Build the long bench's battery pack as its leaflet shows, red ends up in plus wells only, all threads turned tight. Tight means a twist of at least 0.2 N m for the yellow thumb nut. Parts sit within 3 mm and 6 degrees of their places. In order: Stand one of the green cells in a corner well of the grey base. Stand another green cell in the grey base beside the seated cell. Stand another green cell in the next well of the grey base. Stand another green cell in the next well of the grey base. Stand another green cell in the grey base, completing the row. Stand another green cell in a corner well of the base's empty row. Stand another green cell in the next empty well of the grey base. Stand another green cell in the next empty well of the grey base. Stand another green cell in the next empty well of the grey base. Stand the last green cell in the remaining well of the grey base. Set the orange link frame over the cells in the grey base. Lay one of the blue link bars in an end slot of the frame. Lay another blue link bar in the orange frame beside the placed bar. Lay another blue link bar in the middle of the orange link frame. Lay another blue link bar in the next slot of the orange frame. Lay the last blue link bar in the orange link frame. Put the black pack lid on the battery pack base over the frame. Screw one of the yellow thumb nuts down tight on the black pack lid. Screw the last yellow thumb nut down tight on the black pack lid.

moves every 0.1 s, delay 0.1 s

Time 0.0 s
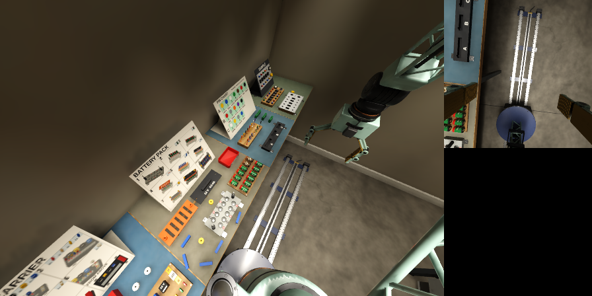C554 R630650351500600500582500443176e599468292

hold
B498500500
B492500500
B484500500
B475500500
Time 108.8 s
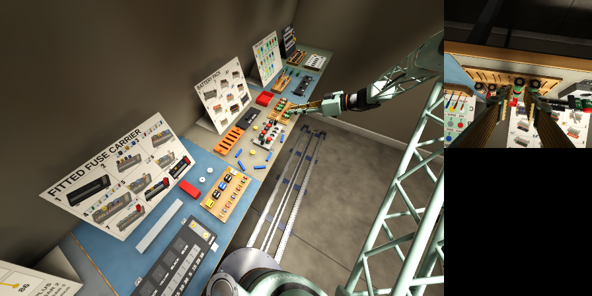C554 R618653435433557547442500418030e630520327

R500506500
R500505500
R500504500
hold
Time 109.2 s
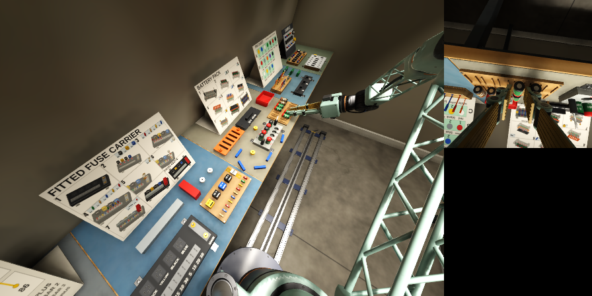C554 R618656435433557547442500418030e631521327

hold
R500500500
hold
R500500500500500500487
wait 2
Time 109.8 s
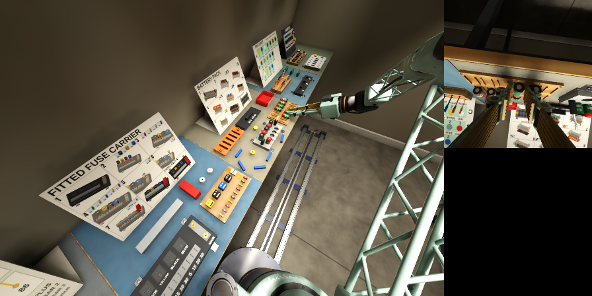C554 R618656435433557547442500418028e631521327

hold
hold
hold
R500494500502498499490
R500483500505494496500
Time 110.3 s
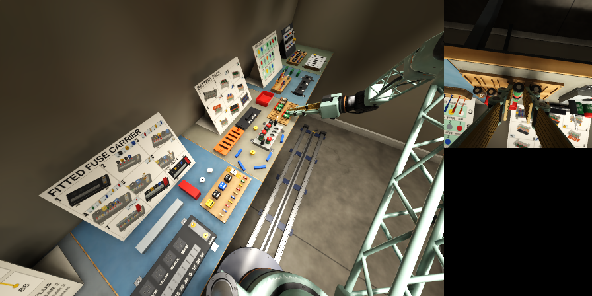C554 R618656435433557547443500418025e631521327

R498474497509488492500
R494472492514480488500
R490471488520473485500
R488469485524468483500
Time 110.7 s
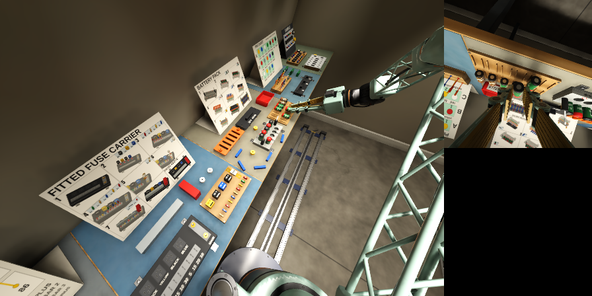C554 R616645433432559542464523410024e627513324

R486469483525466482500
R485471481525465482500
R484477479524465484500
R482487476523466486500
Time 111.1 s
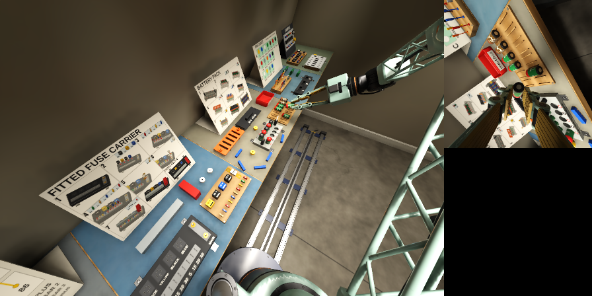C554 R610632425431565531521560422024e620502319

R480495475522466488500
R479499473522467489500
R479499473521467489500
R479499473521466490500
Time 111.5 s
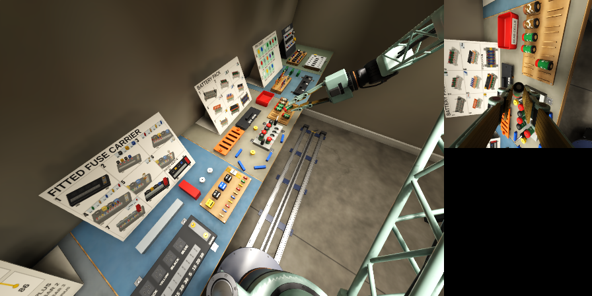C554 R601630414431569521562572468024e614495317

R479500473521465491500
R479500473521465492500
R479500473520465494500
R479500473520465494500
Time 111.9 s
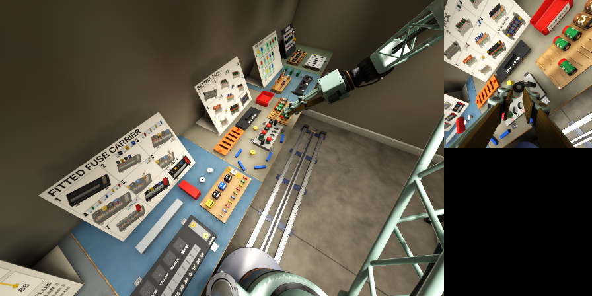C554 R592629402433574510573563528024e607489314

R480503476520464495500
R483505478520464496500
R485510482520463498500
R486513484519463499500
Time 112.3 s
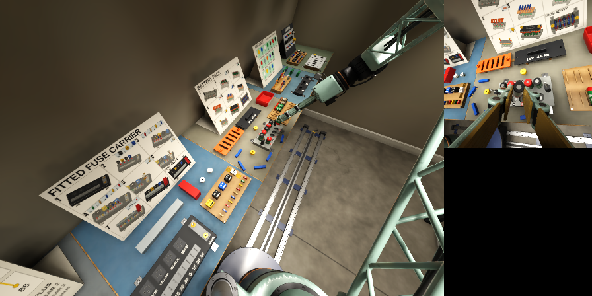C554 R584631392436577499547540579024e601486314

R487514487519464499500
R488513487519465499500
R490514488517469499500
R491517491513475499500
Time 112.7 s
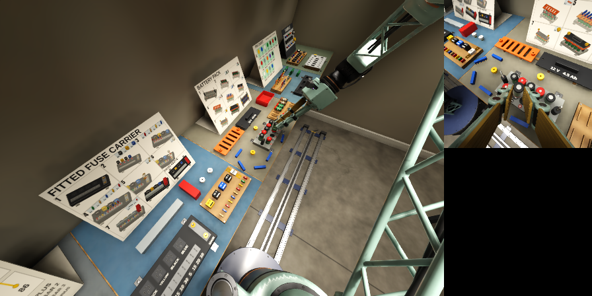C554 R578637386441580489498512599024e596487317

R494520494509482499500
R498520498506489500500
R500515500503495500500
R500507500
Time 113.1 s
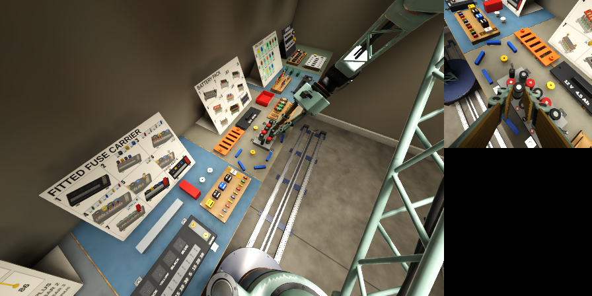C554 R576645384444582485474500596024e595490321

hold
hold
hold
R500501500
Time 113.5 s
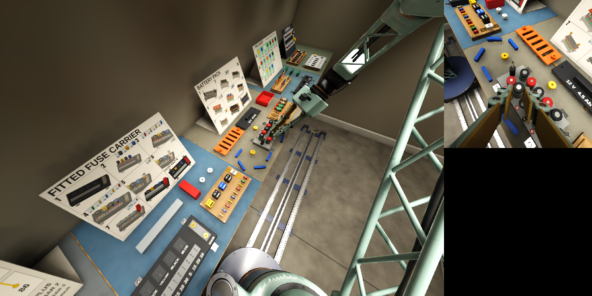C554 R576646384445582485474500596024e595490321

R500504500
R500505500
R500505500
R500505500
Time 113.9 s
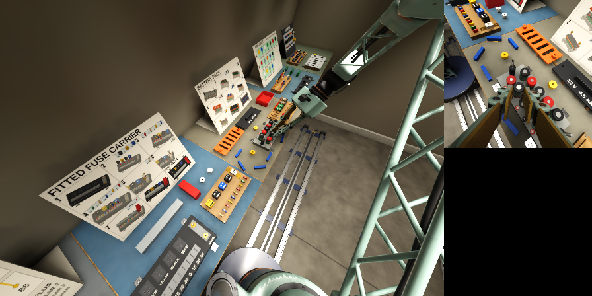C554 R576648384445582485474500596024e595491322

R500506500500500499500
R500505500
R500505500
hold
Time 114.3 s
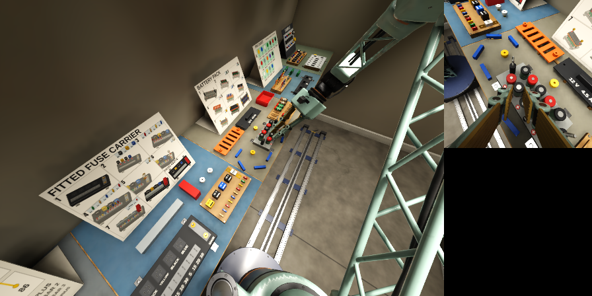C554 R576650384445582485473500596024e595493323

hold
hold
hold
R500500500500500500510
R500500500500500500504
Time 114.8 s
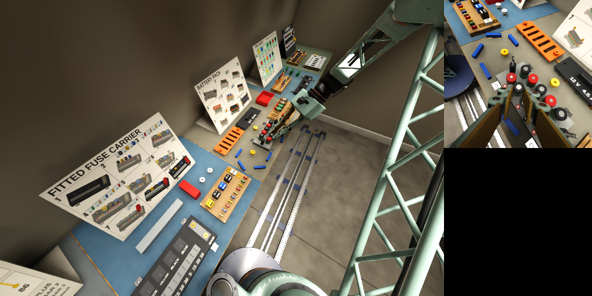C554 R576651384445582485474500596024e595493323

hold
hold
R500498500
R501489501499500499500
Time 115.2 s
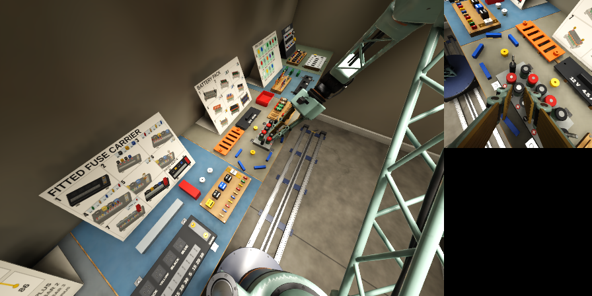C554 R576651384445582485474500596029e595492323

R501478504497500497500
R502469513493500492500
R505466523489501488500
R507464533486501484500
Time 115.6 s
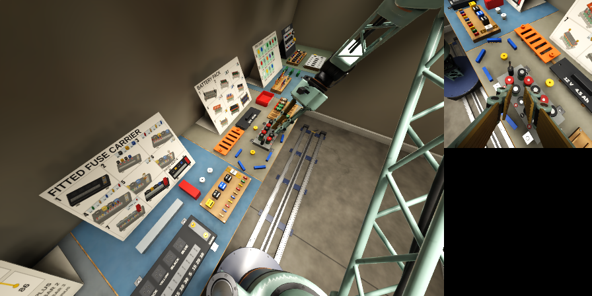C554 R578638389454586478475512596029e589489322

R510465540485502481500
R511477546487503479500
R513491549489504477500
R513499551492506476500
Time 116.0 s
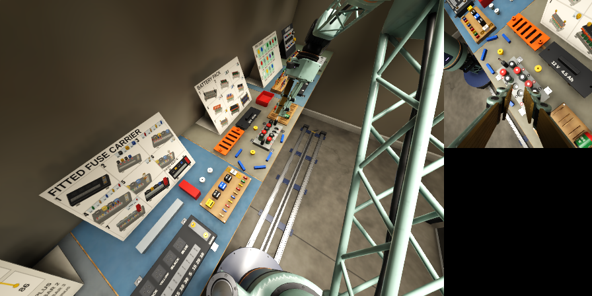C554 R583627408480590462488536593029e579501335

R513501552495507475500
R513502550497508474500
R511506546499509474500
R511508542502509474500
